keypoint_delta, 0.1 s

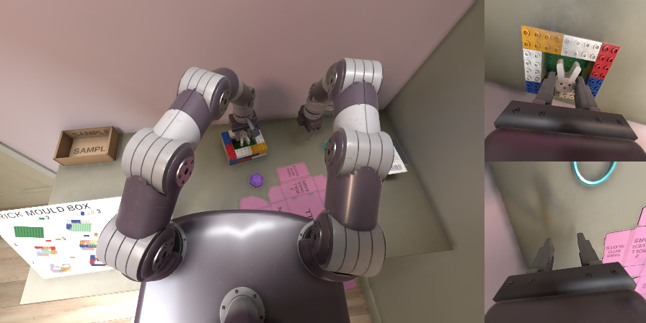R 254 775 528, 0 100 0, 29 0 -96, 46. L 2 757 502, 0 100 0, -96 0 -29, 38. Base. Head 0 63. Camera 844, 0 89 45, 100 0 0

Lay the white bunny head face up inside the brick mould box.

R500500500 L500516500504500501495500499 B500500500
